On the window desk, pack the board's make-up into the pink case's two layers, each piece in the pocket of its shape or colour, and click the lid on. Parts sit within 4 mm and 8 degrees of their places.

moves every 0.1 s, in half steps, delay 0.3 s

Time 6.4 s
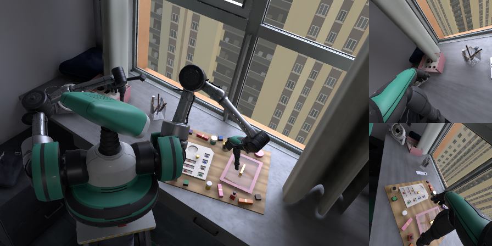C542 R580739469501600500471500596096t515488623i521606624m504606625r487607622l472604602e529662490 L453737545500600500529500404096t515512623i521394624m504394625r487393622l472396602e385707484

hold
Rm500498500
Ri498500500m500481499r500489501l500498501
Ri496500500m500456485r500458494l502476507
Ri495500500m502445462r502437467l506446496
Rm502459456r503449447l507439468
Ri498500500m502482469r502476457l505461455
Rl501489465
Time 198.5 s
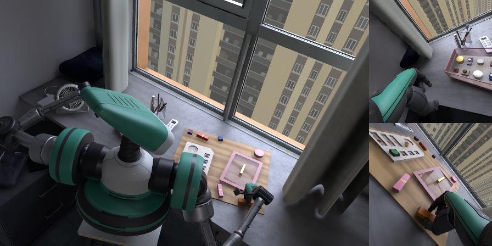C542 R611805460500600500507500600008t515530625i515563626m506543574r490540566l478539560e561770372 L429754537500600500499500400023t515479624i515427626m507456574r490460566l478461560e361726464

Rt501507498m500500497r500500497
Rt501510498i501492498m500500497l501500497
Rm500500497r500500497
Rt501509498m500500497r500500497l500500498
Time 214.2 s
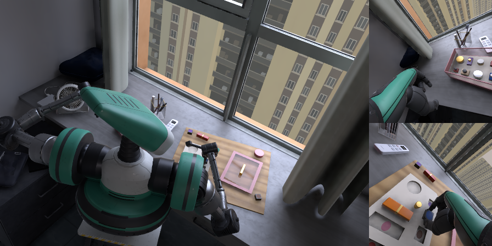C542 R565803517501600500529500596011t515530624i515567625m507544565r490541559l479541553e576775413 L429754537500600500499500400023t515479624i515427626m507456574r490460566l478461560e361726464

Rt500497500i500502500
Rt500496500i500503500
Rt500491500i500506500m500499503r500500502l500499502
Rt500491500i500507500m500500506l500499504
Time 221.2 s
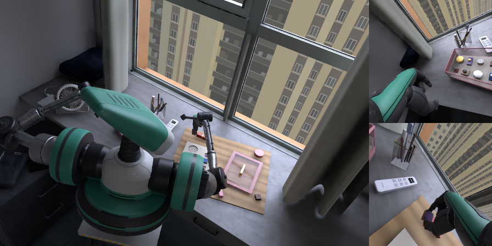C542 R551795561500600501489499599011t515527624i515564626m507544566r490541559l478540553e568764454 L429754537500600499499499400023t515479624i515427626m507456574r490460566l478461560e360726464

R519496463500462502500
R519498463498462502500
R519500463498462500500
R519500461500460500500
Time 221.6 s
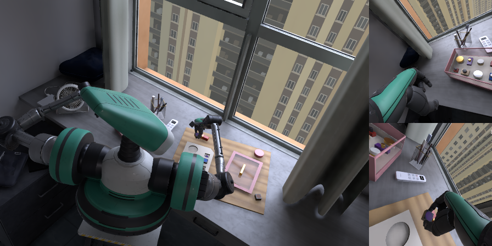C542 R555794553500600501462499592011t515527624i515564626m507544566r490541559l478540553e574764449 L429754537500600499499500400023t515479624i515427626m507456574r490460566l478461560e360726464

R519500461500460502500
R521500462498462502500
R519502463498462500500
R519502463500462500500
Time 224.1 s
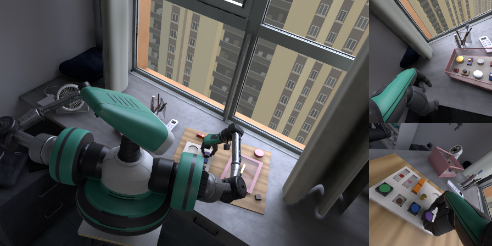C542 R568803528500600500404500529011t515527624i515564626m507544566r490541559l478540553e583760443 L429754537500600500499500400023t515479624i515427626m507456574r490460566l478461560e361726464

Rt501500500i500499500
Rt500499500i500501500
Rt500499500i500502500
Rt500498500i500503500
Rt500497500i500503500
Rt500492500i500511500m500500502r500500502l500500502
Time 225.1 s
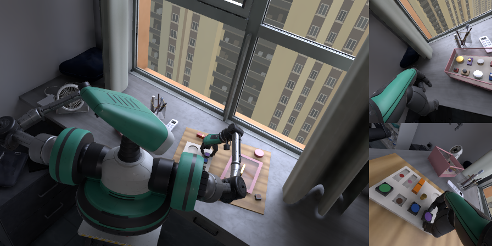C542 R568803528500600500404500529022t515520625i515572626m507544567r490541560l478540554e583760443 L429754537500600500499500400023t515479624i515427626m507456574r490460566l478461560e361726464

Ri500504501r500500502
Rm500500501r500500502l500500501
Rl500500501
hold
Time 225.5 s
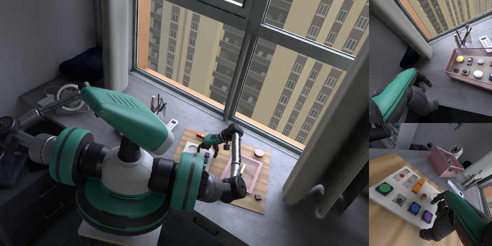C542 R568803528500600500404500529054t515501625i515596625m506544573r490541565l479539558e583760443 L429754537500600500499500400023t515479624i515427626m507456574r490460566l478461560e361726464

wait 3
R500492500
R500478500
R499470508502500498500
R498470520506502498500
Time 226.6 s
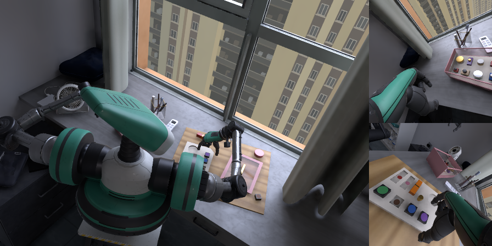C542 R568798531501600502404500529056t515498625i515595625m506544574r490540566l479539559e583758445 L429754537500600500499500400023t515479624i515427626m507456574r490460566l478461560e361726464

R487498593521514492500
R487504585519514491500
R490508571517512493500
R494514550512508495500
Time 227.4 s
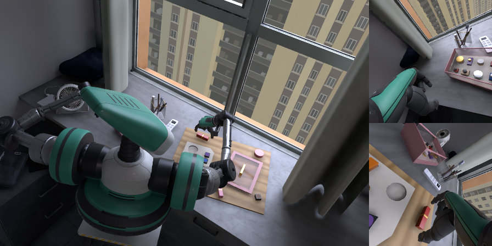C542 R564798562511597522410500544056t515498625i515595625m506544574r490540566l479539559e572754461 L429754537500600500499500400023t515479624i515427626m507456574r490460566l478461560e361726464

hold
hold
R498512502
R498524504
R498532502
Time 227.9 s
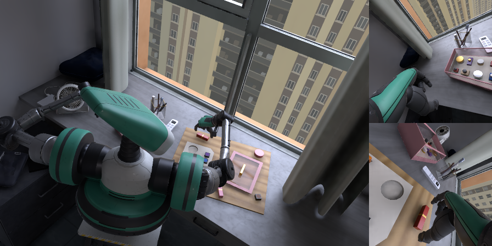C542 R564798563512597523411500545056t515498625i515595625m506544574r490540566l479539559e572754461 L429754537500600500499500400023t515479624i515427626m507456574r490460566l478461560e361726464

R500528500502500500500
R500520500
hold
hold
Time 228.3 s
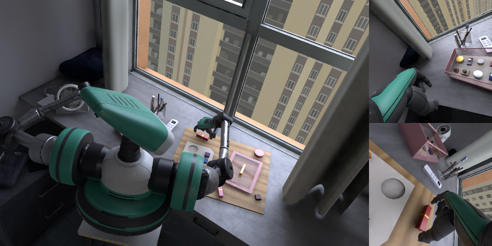C542 R563803563512597523411500545056t515498625i515595625m506544574r490540566l479539559e570755462 L429754537500600500499500400023t515479624i515427626m507456574r490460566l478461560e361726464

hold
Rt500501500i500497500
Rt500503500i500495500
Rt500503500
Rt500503500i500495500
Rt500503500i500495500
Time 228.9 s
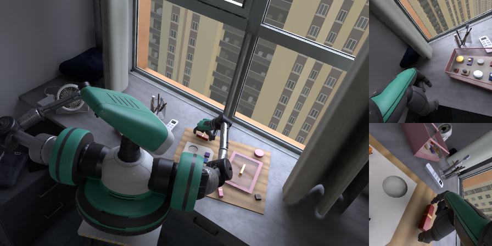C542 R563805563512596524411500545054t515499625i515593625m506544574r490540566l479539559e570755462 L429754537500600500499500400023t515479624i515427626m507456574r490460566l478461560e361726464

Rt500503500i500495500
Rt500503500i500495500
Rt500498500i500499500
Rt500503500i500496500m500500499r500500499
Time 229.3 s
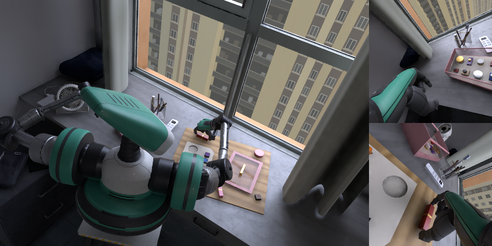C542 R563805563512596524411500545047t515503625i515587625m506544574r490540566l479539559e570755462 L429754537500600500499500400023t515479624i515427626m507456574r490460566l478461560e361726464

Rt500507500i500493500m500500497r500500497l501501498
Rt500507500
Rt500507500i501492500m500500497r500500497l501500497
Rm500500497r500500497l500500498
Rt500507500m500500497l500500498
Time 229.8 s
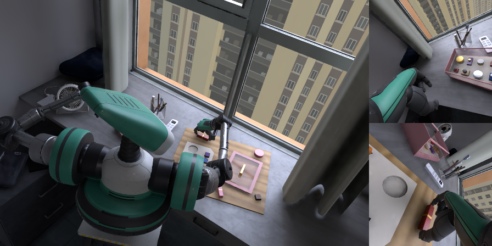C542 R563805563512596524411500545045t515504625i515585625m506544572r490541564l479539558e570755462 L429754537500600500499500400023t515479624i515427626m507456574r490460566l478461560e361726464

Rm500500497r500500497l500500498
hold
Rm500500497r500501497l500501498
hold
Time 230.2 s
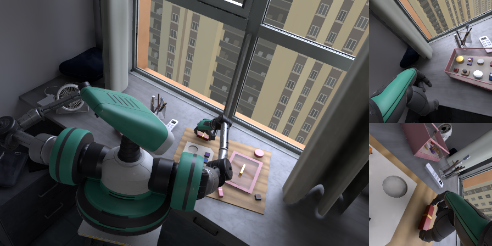C542 R563805563512596524411500545045t515504624i515584626m506544567r491540560l479539554e570755462 L429754537500600500499500400023t515479624i515427626m507456574r490460566l478461560e361726464

hold
Rm500501499r499501499l500501499
R500496498
R500484498
R498468498
R495458492
R492458477498498500500
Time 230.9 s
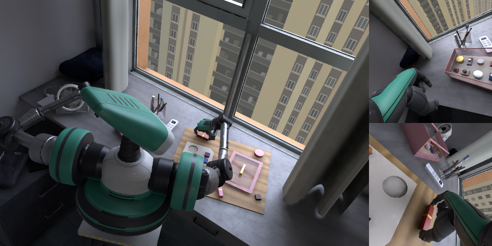C542 R563804563512596524411500545046t515504624i515584626m506545565r490542557l478541552e570755461 L429754537500600499499499400023t515479624i515427626m507456574r490460566l478461560e361726464

R484464453496496504500
R475472430494494506500
R467480409491492507500
R462484399491490507500e536524427
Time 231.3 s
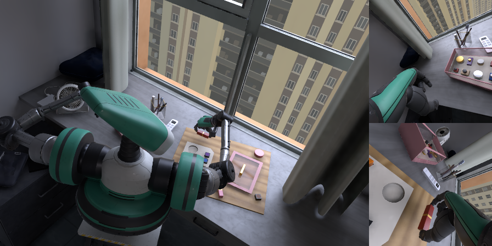C542 R561796559511597523410500544046t515504624i515584626m506545565r490542557l478541552e574757457 L429754537500600499499499400023t515479624i515427626m507456574r490460566l478461560e361726464

R460490395489490509500e534520424
R460494395489492509500
R460500395489492509500
R460502395489490509500t502508501i500493500
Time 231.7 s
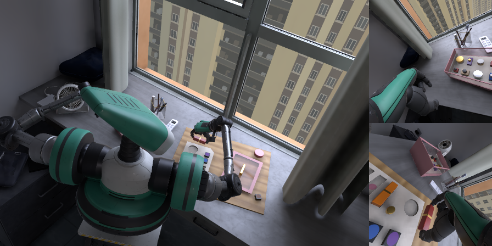C542 R554792539505598519408497539046t515504624i515584626m506545565r490542557l478541552e581762443 L429754537500600500499500400023t515479624i515427626m507456574r490460566l478461560e361726464

R460506395489490509500
R460510397489490507500
R463516407489492507500t500507500
R470520421489494507500
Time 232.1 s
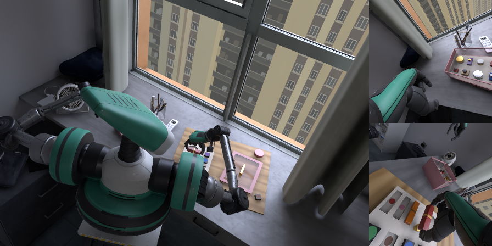C542 R546792518499599513406494534046t516504625i515585626m506545565r490542557l478541552e585765427 L429754537500600499499499400023t515479624i515427626m507456574r490460566l478461560e361726464

R480526446494496506500
R488528469496496502500
R495518488
hold
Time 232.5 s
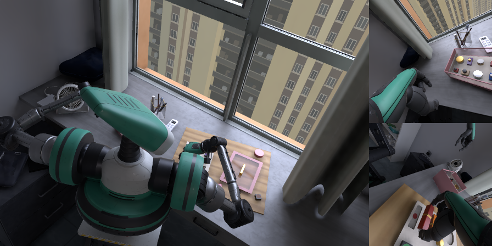C542 R540796502494600507405492530046t516504625i515585626m506545565r490542557l478541552e587765415 L429754537500600500499500400023t515479624i515427626m507456574r490460566l478461560e360726464

R500500500
hold
hold
R498500504500500502500t499507500
R498502506500500504500
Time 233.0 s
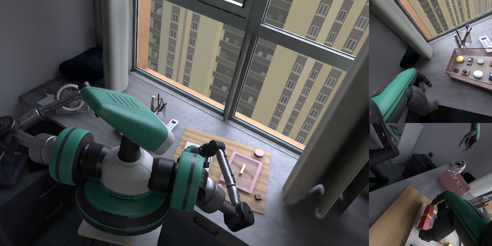C542 R540799500494600506405493529046t516504625i515585626m506545565r490542557l478541552e587765414 L429754537500600500499500400023t515479624i515427626m507456574r490460566l478461560e361726464

R498506504
R500510500
R500510500
R500508500
R502504500
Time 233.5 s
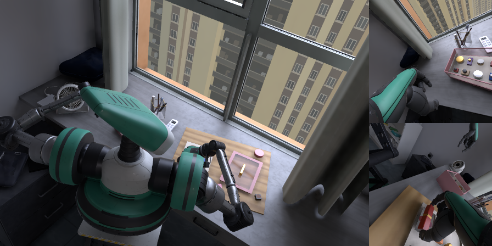C542 R539799501493600506405491529046t515504624i515585626m506545565r490542557l478541552e586766414 L429754537500600500499500400023t515479624i515427626m507456574r490460566l478461560e361726464

R504502498
R502500498498500496500
R500502498497498492500
R498502500497498490500
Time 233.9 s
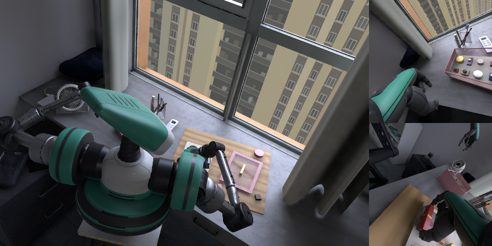C542 R539801501493600506405491529046t515504624i515585626m506545565r490542557l478541552e586766414 L429754537500600500499500400023t515479624i515427626m507456574r490460566l478461560e361726464

R498502502499498490500
R498502504
hold
R500500498510500497500
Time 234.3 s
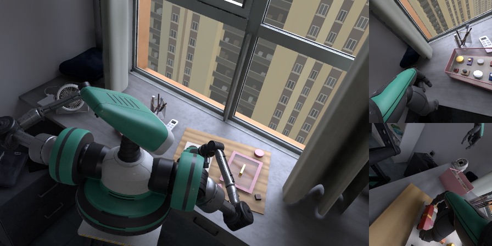C542 R540802501498600504404497528046t515504624i515585626m506545565r490542557l478541552e587765416 L429754537500600500499500400023t515479624i515427626m507456574r490460566l478461560e361726464

R498502494523500494500
R497502492529500490500
R495504492527498492500
R496504494519498493500
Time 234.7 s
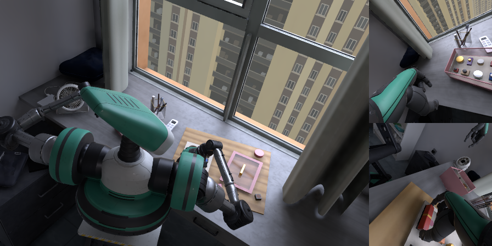C542 R540802501501600509404499528046t515504624i515585626m506545565r490542557l478541552e587765413 L429754537500600499499499400023t515479624i515427626m507456574r490460566l478461560e361726464

R498506496510500497500
R498504498
hold
hold
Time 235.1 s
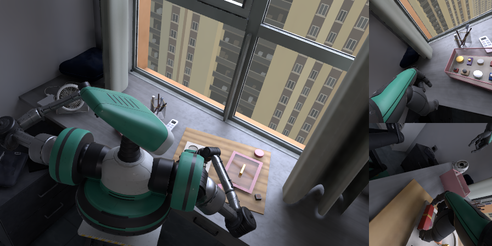C542 R539803500506597524404499527046t515504624i515585626m506545565r490542557l478541552e588764407 L429754537500600500499500400023t515479624i515427626m507456574r490460566l478461560e361726464

hold
Rt500504500i500496500
Rt501500500i501500500
Rt500499500i500501500
Rt500499500i500502500
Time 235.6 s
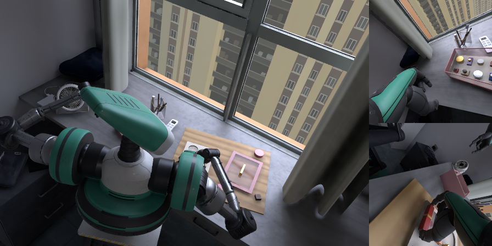C542 R539803500506597525404499528046t515503624i515585626m506545565r490542557l478541552e588764406 L429754537500600500499500400023t515479624i515427626m507456574r490460566l478461560e361726464

Rt500498500i500502500
Rt500497500i500503500
Rt500494500i500509500m500499504r500499502l500499502
Rt500496500i500510500m500500506r500499504l501498503
Rt500499500m500499507l501498503
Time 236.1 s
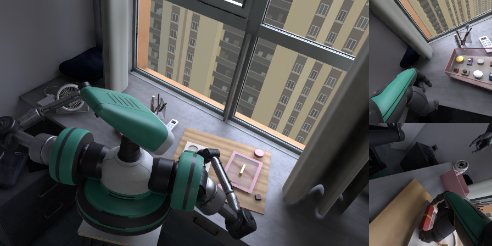C542 R539803500506597525404499528049t515501624i515587625m506545565r490542557l478541552e588764406 L429754537500600500499500400023t515479624i515427626m507456574r490460566l478461560e361726464

Rt500502500i500501500m500500505l501498503
Ri500498500m500499503r500500502l501499503
Rm500500502r500500502l500500502
Rr500500502l500500502
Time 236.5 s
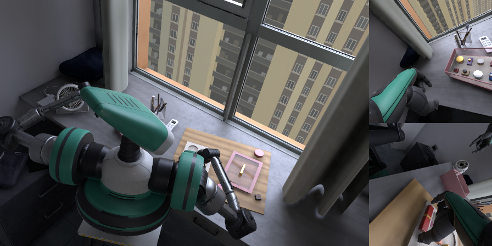C542 R539803500506597525404499528058t515497624i515597625m506544571r490541561l479539555e588764406 L429754537500600500499500400023t515479624i515427626m507456574r490460566l478461560e361726464

Rr500500502
R500490500r500500502
R502476498r500500502l500501501
R506468496500504500500
R515472491496512502500
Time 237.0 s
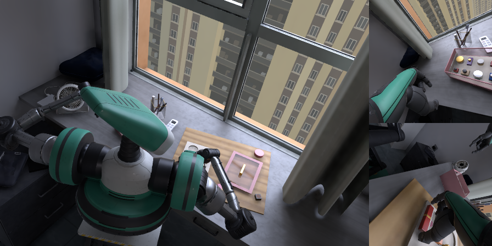C542 R539803500506597525404499528055t515499624i515595626m506544574r490541564l479538559e588764406 L429754537500600500499500400023t515479624i515427626m507456574r490460566l478461560e361726464

R523478484492522503500e506492480
R534482481488528505500e504490472
R538486477488532505500e505488466
R542488475485534507500
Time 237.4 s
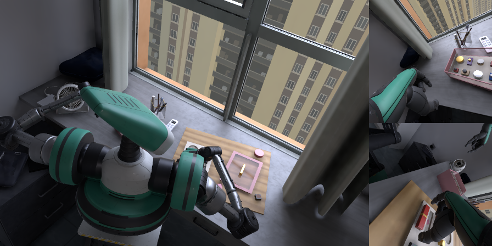C542 R542797498507597522406499535055t515499624i515595626m506544574r490541566l478539559e589762405 L429754537500600499499499400023t515479624i515427626m507456574r490460566l478461560e361726464

R542492473485536507500
R544492475487536507500
R544496475487536509500
R544496473489536509500
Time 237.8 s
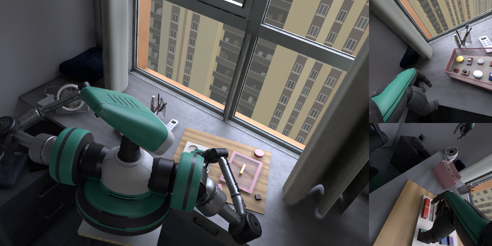C542 R550795493506599511417499556055t515499624i515595626m506544574r490541566l478539559e590760397 L429754537500600499499499400023t515479624i515427626m507456574r490460566l478461560e361726464

R544498473489536509500
R544498473489536511500
R544500475489536511500
R544500473491536511500
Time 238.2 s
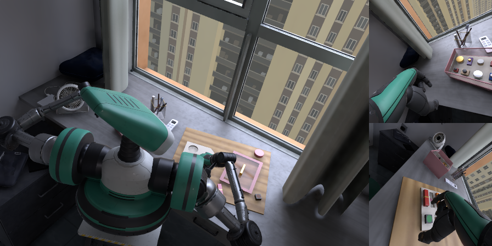C542 R559794488501600503434499575055t515499624i515595626m506544574r490541566l478539559e587759389 L429754537500600500499500400023t515479624i515427626m507456574r490460566l478461560e360726464

R544502473491536511500
R546502471493536513500
R546504471493536513500
R544504471495536514500
